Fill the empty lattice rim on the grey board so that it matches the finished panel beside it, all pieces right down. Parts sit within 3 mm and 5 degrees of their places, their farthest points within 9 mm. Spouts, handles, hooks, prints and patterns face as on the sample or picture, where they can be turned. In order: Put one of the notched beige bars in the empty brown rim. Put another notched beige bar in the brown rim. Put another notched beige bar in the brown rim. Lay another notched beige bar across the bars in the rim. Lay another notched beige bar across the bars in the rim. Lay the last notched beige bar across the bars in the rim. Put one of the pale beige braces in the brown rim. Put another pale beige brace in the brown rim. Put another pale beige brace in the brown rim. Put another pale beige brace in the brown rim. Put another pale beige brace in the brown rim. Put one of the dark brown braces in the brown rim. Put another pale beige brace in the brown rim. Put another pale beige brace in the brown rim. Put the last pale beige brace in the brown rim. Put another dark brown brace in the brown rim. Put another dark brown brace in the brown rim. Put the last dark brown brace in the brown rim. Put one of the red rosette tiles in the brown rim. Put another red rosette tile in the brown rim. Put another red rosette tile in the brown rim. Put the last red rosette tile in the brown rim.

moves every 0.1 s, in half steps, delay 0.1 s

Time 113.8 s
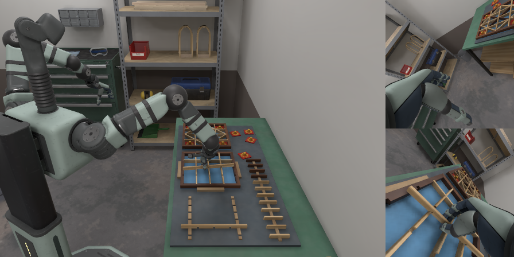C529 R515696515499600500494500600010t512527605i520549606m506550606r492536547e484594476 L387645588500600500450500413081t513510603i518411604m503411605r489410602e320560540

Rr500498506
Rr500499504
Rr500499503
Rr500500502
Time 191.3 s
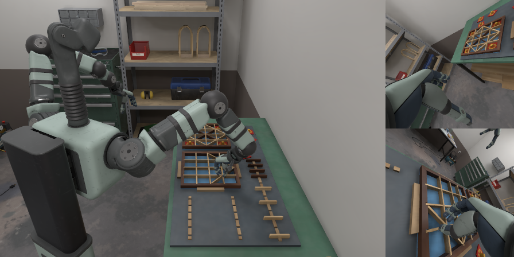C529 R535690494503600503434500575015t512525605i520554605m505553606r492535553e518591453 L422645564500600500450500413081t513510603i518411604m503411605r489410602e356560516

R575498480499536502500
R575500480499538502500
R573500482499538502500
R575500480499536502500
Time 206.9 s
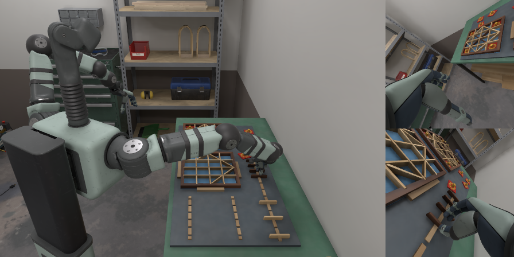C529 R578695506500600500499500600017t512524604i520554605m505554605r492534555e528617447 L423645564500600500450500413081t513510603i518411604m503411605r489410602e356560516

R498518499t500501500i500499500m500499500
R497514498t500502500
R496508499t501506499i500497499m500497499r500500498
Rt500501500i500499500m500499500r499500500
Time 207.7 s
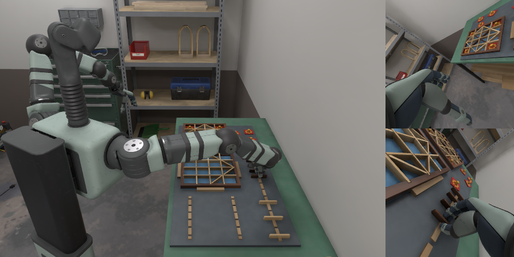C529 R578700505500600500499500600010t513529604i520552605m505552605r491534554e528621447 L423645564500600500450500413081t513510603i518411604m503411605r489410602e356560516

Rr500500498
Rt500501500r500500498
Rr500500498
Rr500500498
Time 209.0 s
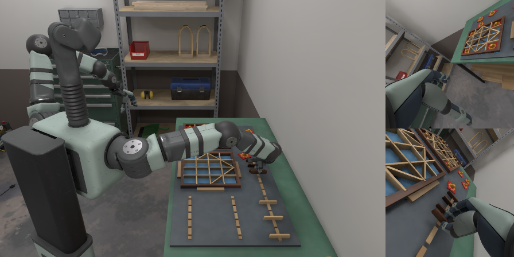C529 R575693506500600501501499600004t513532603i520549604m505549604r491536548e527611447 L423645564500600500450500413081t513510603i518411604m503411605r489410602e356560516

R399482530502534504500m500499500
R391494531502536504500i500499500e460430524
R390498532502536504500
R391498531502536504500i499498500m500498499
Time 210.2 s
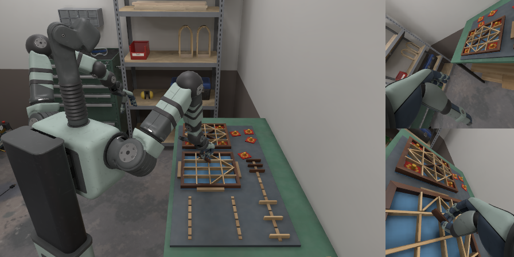C529 R515690524496600509568496574003t513533603i519549605m505549604r492536548e497580471 L422645564500600500450500413081t513510603i518411604m503411605r489410602e356560516

R494510501i500498500
R498506499502502501500t500503499m500498500
Rt500504499
R500498497500500500500i500498499
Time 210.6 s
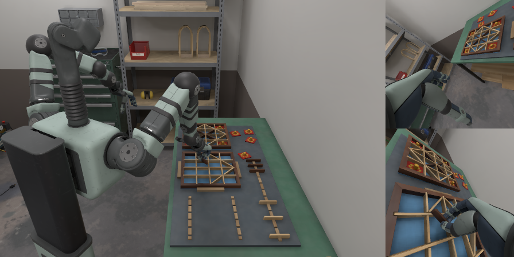C529 R512693525496600509570496571003t513532603i519549605m505549605r491536548e495582474 L422645564500600500450500413081t513510603i518411604m503411605r489410602e356560516

Ri500497499m500497499
Rt500504499
hold
Rt500505498
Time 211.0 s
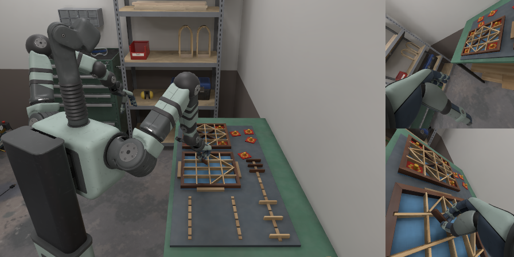C529 R512693525496600509570497571003t513532604i520548605m506548605r491536548e495582474 L422645564500600500450500413081t513510603i518411604m503411605r489410602e356560516

hold
hold
hold
hold
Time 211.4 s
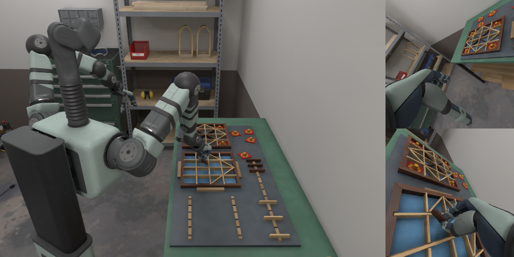C529 R512693525496600509570497571002t513533603i520548605m506548605r491536548e495582474 L422645564500600500450500413081t513510603i518411604m503411605r489410602e356560516

R502500497
hold
hold
hold
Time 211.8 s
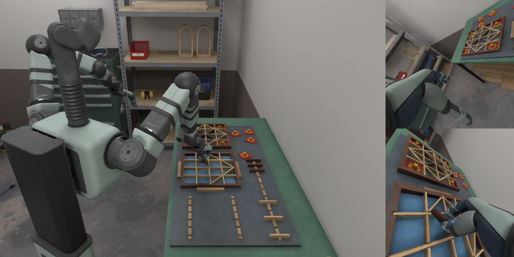C529 R513693525496600509570497571002t513533603i520548605m506548605r491536548e496582474 L422645564500600500450500413081t513510603i518411604m503411605r489410602e356560516

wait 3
R498504496504500495500
R497508495507500491500
R497510495
R500510497501500496500
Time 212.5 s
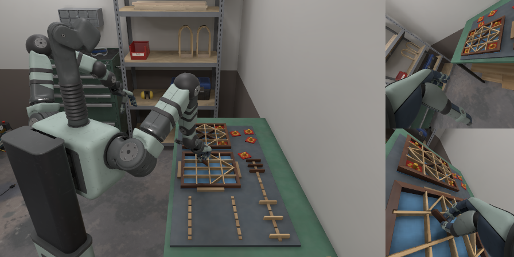C529 R513694525500599512570492571002t513533603i520548605m506548605r491536548e495583475 L422645564500600500450500413081t513510603i518411604m503411605r489410602e356560516

R502508497
R502504494
R501502496494500495500
R498504499489500488500
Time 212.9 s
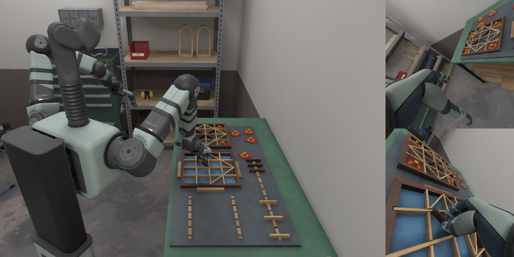C529 R513696524502599510569491571002t513533603i520548605m506548605r491536548e494585477 L422645564500600500450500413081t513510603i518411604m503411605r489410602e356560516

R495508503486500486500
R492510504486500486500
R493508502
R497502500497500498500
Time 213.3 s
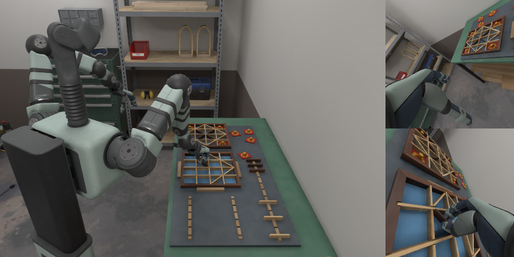C529 R513697524511599502569491572002t512533603i520548605m506548605r491536548e488586482 L422645564500600500450500413081t513510603i518411604m503411605r489410602e356560516

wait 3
Rt502505499m499497499
hold
hold
R500506497499500502500t503510497i499495499m500495498
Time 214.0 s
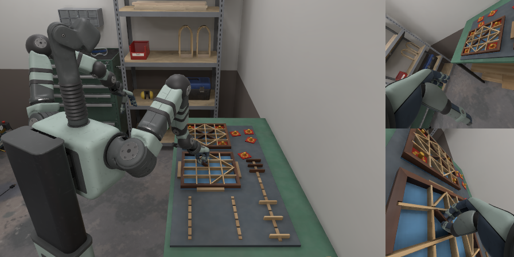C529 R513697525511599501569492572002t512533603i520548605m505548605r491536548e487587482 L422645564500600500450500413081t513510603i518411604m503411605r489410602e356560516

R501512498496500505500t503517493i499492497m500491496
R501516498493500505500t503518492i498491497m500490495
R500516500493500505500i498491496m499490495r500500499
R500512500496500505500t503518492
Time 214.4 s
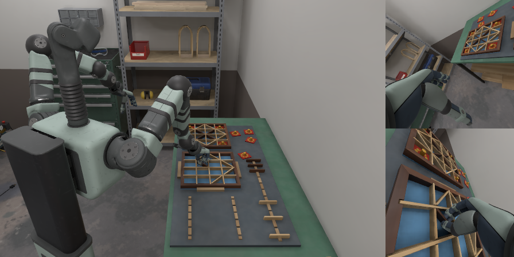C529 R513700524508600498569496572001t513534603i520547605m506547605r491536548e489588483 L422645564500600500450500413081t513510603i518411604m503411605r489410602e356560516

R500510497498500503500r500501499
R500510497i499491497
hold
hold
R500508497499500502500t502509496i499496498m500495498
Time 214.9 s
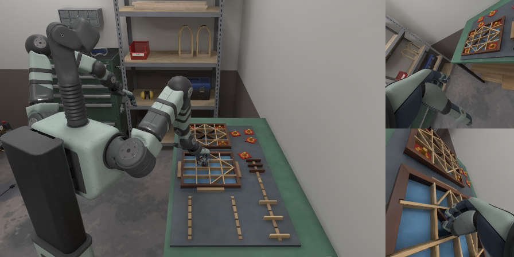C529 R513700525507600497569498572000t512534603i520547605m505547604r491537547e489589483 L422645564500600500450500413081t513510603i518411604m503411605r489410602e356560516

R500506497t500501500i499500500m500500501
R500504497t500499500i499501500m500501500
Ri500501500
Rm500501499
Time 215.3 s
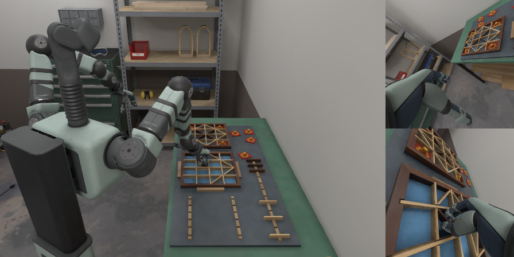C529 R513701525506600496569499572004t512532604i519548605m505548605r491537547e489589483 L422645564500600500450500413081t513510603i518411604m503411605r489410602e356560516

R500494497t500499500i500501500m500501500
R500484497t500497500i500504500m500504500
R500472497t500496500
R502462494r500499501
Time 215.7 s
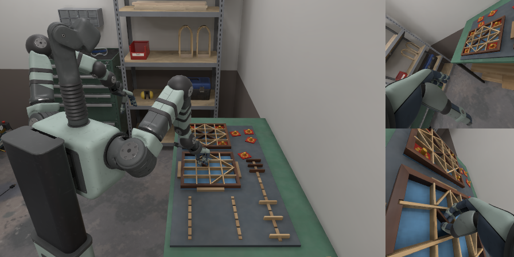C529 R513699525506600496569499572008t512530604i520551605m505551605r491537547e489588482 L422645564500600500450500413081t513510603i518411604m503411605r489410602e356560516

R508458483500496500500t501497500r500499504
R526462454499490502500t501497500i500501500m500501500r500499504
R546470427500486503500t500497500i500501500m500501500r500499505
R558484408500482503500t500498501r500499504
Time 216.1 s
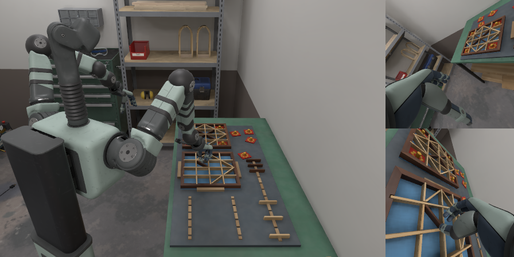C529 R516691518506600496565499576014t513526604i520553605m505553605r492535551e491580475 L422645564500600500450500413081t513510603i518411604m503411605r489410602e356560516

R561496401502480501500r500499504
R561500401502480501500
R560500402502478501500i500501500
R559500404499478502500
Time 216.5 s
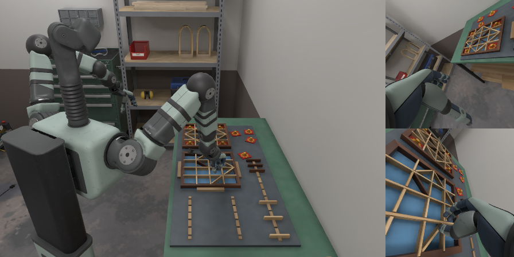C529 R530690498505600498554499584016t512525605i520553605m505554605r492534555e507577455 L423645564500600500450500413081t513510603i518411604m503411605r489410602e356560516

R557500403499478502500
R557500403500478500500e533516398
R559500401502478501500
R559500401502480501500
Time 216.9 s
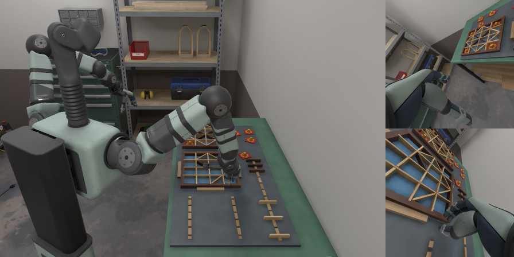C529 R543690478504600499540500592016t512525605i520554605m505554605r492534555e516579432 L422645564500600500450500413081t513510603i518411604m503411605r489410602e356560516

R559500401499480502500
R559500401499480502500e513522464
R560500402500478500500e516528474
R558500405500480500500
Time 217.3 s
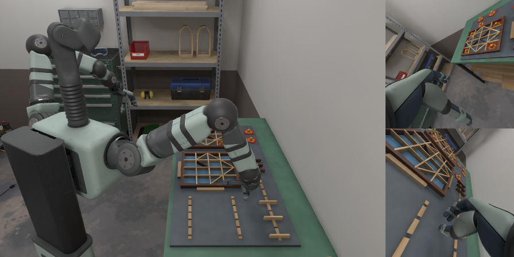C529 R556690457502600500526500597016t512525605i520554605m505554605r492534555e519583419 L423645564500600500450500413081t513510603i518411604m503411605r489410602e356560516

R557500403499480502500
R557498403500480503500e521554461
R556500404502480501500
R553506412500482500500
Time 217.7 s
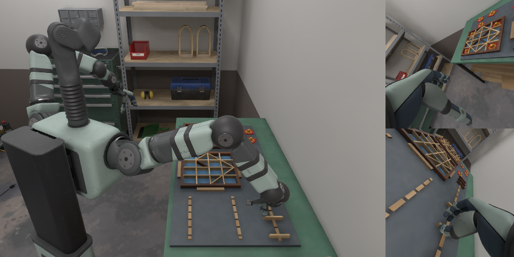C529 R571690434501600501509499600016t512525605i520554605m505554605r492534555e524596408 L423645564500600500450500413081t513510603i518411604m503411605r489410602e356560516

R547510422500484500500
R533514442499488502500
R518516468500494500500
R507514485
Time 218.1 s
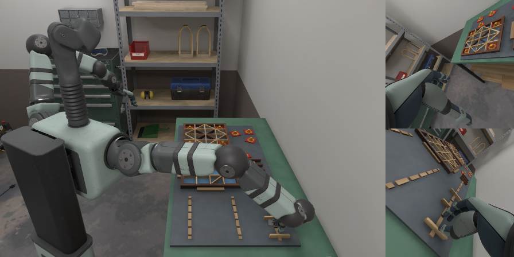C529 R579693422500600501500499600016t512525605i520554605m505554605r492534555e525608400 L423645564500600500450500413081t513510603i518411604m503411605r489410602e356560516

R501510496
hold
R498498499500498500500
hold
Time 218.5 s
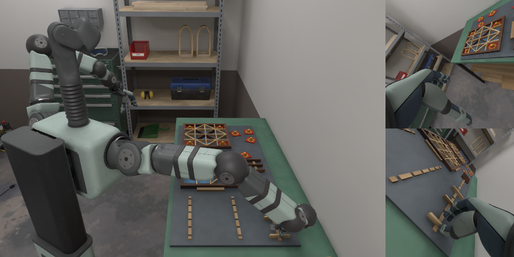C529 R579695421500600501500499600016t512525605i520554605m505554605r492534555e525612398 L423645564500600500450500413081t513510603i518411604m503411605r489410602e356560516

hold
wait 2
R496498499
R494498501
hold
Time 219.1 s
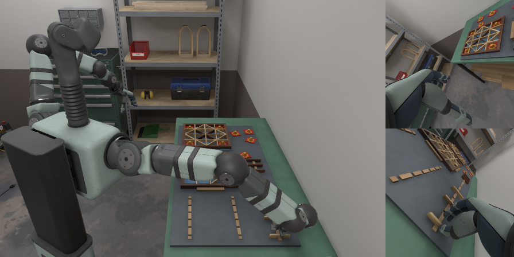C529 R579695421500600501499499600016t512525605i520554605m505554605r492534555e525612398 L423645564500600500450500413081t513510603i518411604m503411605r489410602e356560516

hold
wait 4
R498504499498502499500
R498514499
R498518499
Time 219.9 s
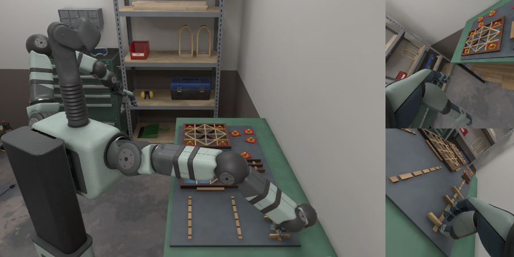C529 R579695421500600500499500600016t512525605i520554605m505554605r492534555e525612398 L423645564500600500450500413081t513510603i518411604m503411605r489410602e356560516

R498516499t500502500m500499501
R497512498m500500501
R497508498t501507498i500498499m500498499r500500499
Rt500501500i500498501m500499500r500499500
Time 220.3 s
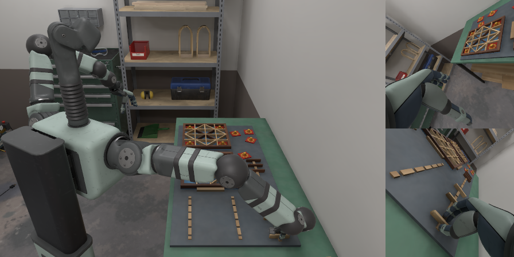C529 R579699421500600500500500600015t513526605i520554605m505553606r492534555e526615398 L423645564500600500450500413081t513510603i518411604m503411605r489410602e356560516

Rt500503499i500500501m500498499
Rt500505499i500499500m500497499r500500498
Rt500506499i500499499m500496499
Rr500500497
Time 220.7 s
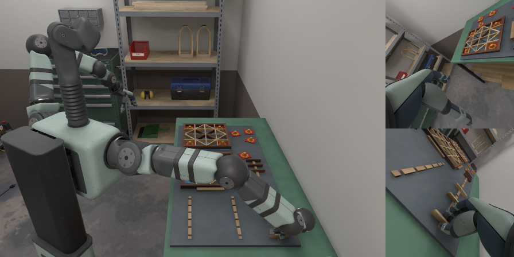C529 R579700421500600500500500600007t513531603i520552605m505550604r492534554e526615398 L423645564500600500450500413081t513510603i518411604m503411605r489410602e356560516

R497498500t500503499i500499499r500500498
Ri500499500m500498500r500500498
Ri500499500r500500498
Rm500498499r500500498
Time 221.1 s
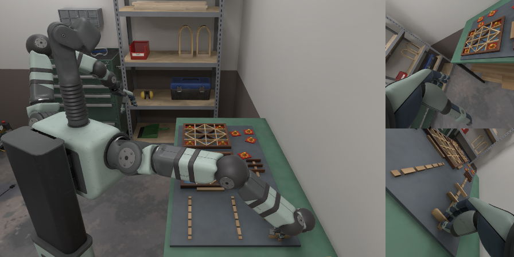C529 R579700421500600500500500600004t513533603i520551604m505549605r492534551e526615398 L423645564500600500450500413081t513510603i518411604m503411605r489410602e356560516

R497492500m500498499r500501498
R497484500
R497476500r500501499
R497470500r500501499
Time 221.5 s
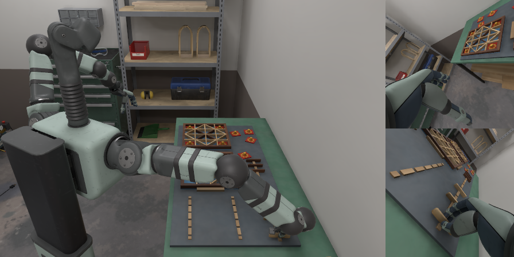C529 R580698421500600500500500600004t513533603i520551604m505549604r492535549e526614398 L423645564500600500450500413081t513510603i518411604m503411605r489410602e356560516

R488464511501502498500
R474456526502508501500
R457460548502514501500
R441474568502520501500
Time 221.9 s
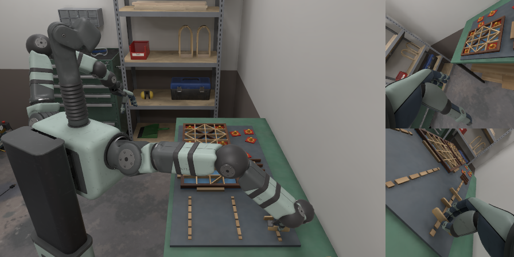C529 R577691423500600501503499600004t513533603i520551604m505549604r492536548e525606401 L423645564500600500450500413081t513510603i518411604m503411605r489410602e356560516

R430486578503524502500
R425494581502524504500e480434553
R426498579502524504500
R426498579503524502500
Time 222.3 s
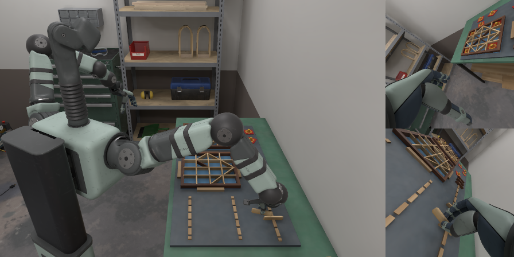C529 R564688439499600502519498598004t513533603i520551604m505549604r492536548e522589414 L422645564500600500450500413081t513510603i518411604m503411605r489410602e356560516

R425498581503524502500
R427496582503524502500
R427496582503524502500m500498499
R428498581503524502500
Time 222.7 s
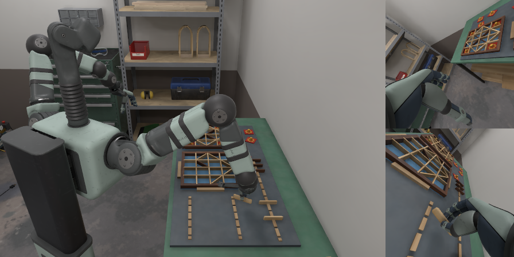C529 R546688459498600504538497592004t513533603i520551604m505549604r492536548e517579425 L423645564500600500450500413081t513510603i518411604m503411605r489410602e356560516

R427498582502524504500i500499500
R428496581500524503500
R427496582502526501500
R429496582503524502500
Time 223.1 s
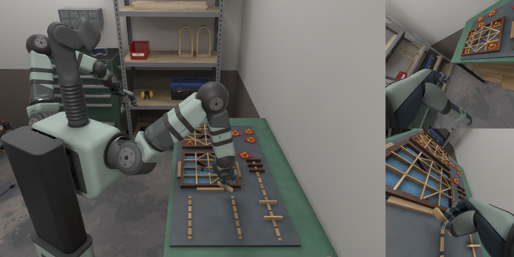C529 R533688474496600505552497585003t513533603i520551605m505548604r492536548e513576435 L423645564500600500450500413081t513510603i518411604m503411605r489410602e356560516

R432500579503524502500
R438504571503522502500
R448510556503516502500
R467514535502510501500
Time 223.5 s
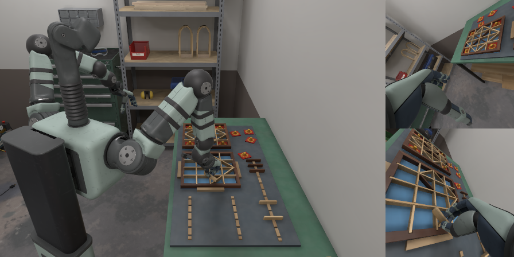C529 R519689491496600507566497575003t513533603i520550605m505548604r492536548e502574457 L422645564500600500450500413081t513510603i518411604m503411605r489410602e356560516

R485514516503506500500
R493512505
R500508500
hold
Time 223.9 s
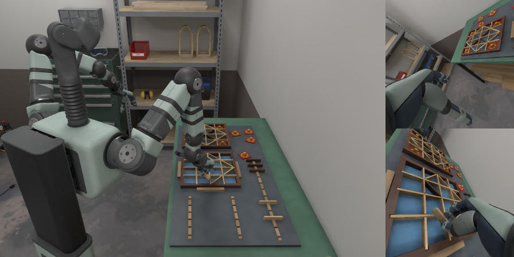C529 R514692496497600509570496572003t513533603i520550605m505548604r492536548e497576467 L422645564500600500450500413081t513510603i518411604m503411605r489410602e356560516

hold
hold
hold
hold
R501500496
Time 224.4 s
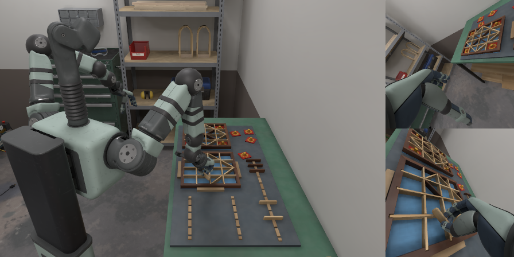C529 R514692496497600509570496572003t513533603i520550605m505548604r492536548e497577467 L422645564500600500450500413081t513510603i518411604m503411605r489410602e356560516

hold
hold
hold
Rt500502500
hold
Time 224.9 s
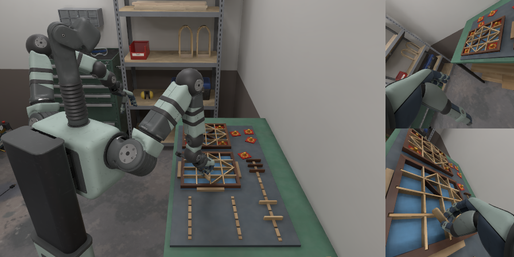C529 R514693496496600509570496572003t513533603i520550605m505548604r492536548e498577467 L422645564500600500450500413081t513510603i518411604m503411605r489410602e356560516

hold
R498498499500502500500t500503499
Ri500499500
hold
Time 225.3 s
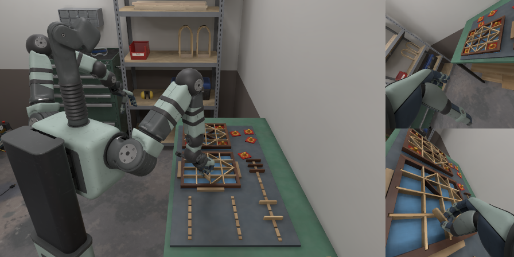C529 R514693496496600509570496571003t513533604i520550605m505548604r492536548e497577467 L422645564500600500450500413081t513510603i518411604m503411605r489410602e356560516

R500500497500498500500
R497502495503492500500i500498499
R495504491507488498500
R493504489508486496500
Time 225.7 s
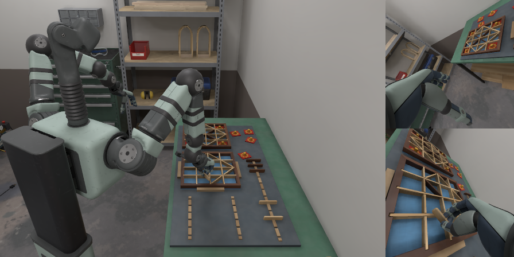C529 R514693496496599509569496573003t513533603i520550605m505548604r492536548e499577466 L422645564500600500450500413081t513510603i518411604m503411605r489410602e356560516

R496504489507488498500t500503499i500499500
R498508493504492498500
R498510496
R500506497
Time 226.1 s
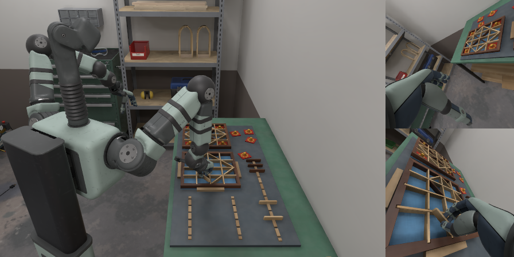C529 R513695494497599514562491578003t513533603i520550605m505548604r492536548e508582460 L423645564500600500450500413081t513510603i518411604m503411605r489410602e356560516

R502502497
R501502496495500493500
R496506499489500488500
R493510502484500485500
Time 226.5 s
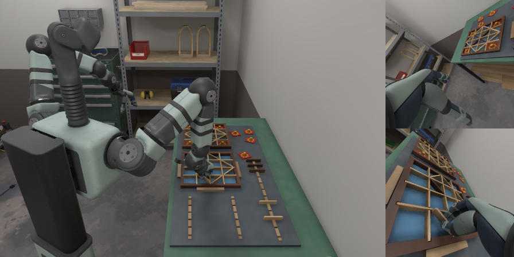C529 R514696494500599512561491578003t513533603i520550605m505548604r492536548e505582465 L423645564500600500450500413081t513510603i518411604m503411605r489410602e356560516

R492510507486500486500
R495506503492500491500
R497502500m500498500
hold
